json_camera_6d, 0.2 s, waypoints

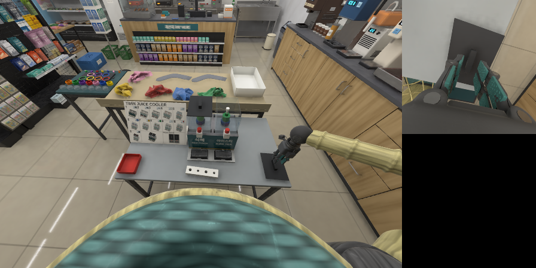R 467 150 805, 0 64 77, 100 7 -6, 34. Base. Head 1 50. Camera 812, 0 -64 -77
{"arm": {"position": [0.467, 0.150, 0.805], "rotation": [0.090, -0.767, 0.635, 0.996, 0.071, -0.056], "gripper": 0.034}, "base": [0.000, 0.000, 0.000], "head": [0.025, 0.880]}

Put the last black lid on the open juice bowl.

{"arm": {"position": [0.471, 0.153, 0.807], "rotation": [0.091, -0.768, 0.634, 0.996, 0.070, -0.058], "gripper": 0.034}, "base": [0.000, 0.000, 0.000], "head": [0.025, 0.880]}
